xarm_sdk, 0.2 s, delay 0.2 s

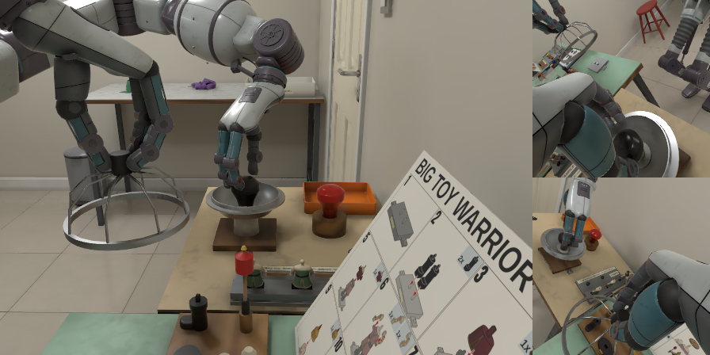R 522 78 270, 1 0 -100, 76 65 1, 13, tips 21 40 153, 30 75 155, 6 73 155. L 570 404 138, 0 0 -100, 23 97 0, 59, tips 21 -19 153, 30 -98 155, 6 -99 155. Camera 803 -352 416, -23 91 -34, 97 24 -1
right.set_servo_cartesian([521.9, 78.5, 269.6, 179.7, 0.1, 130.2])
right.set_gripper_position(95)
right.move_thumb(21.1, 39.9, 153.4)
right.move_index(29.9, 74.7, 154.9)
right.move_middle(5.6, 72.6, 154.6)
left.set_servo_cartesian([570.1, 404.2, 138.1, -179.7, 0.1, 167.0])
left.set_gripper_position(423)
left.move_thumb(21.4, -18.8, 153.3)
left.move_index(29.6, -98.1, 154.8)
left.move_middle(6.0, -98.9, 154.5)

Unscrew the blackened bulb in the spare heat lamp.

right.set_servo_cartesian([521.8, 78.4, 270.0, 179.7, 0.1, 130.3])
right.set_gripper_position(0)
right.move_thumb(22.0, 53.0, 149.4)
right.move_index(29.9, 63.7, 150.9)
right.move_middle(5.6, 68.7, 152.7)
left.set_servo_cartesian([570.4, 404.9, 117.7, -179.8, 0.2, 167.0])
left.set_gripper_position(446)
left.move_thumb(21.6, -16.5, 153.3)
left.move_index(29.6, -99.7, 154.8)
left.move_middle(6.0, -99.8, 154.5)
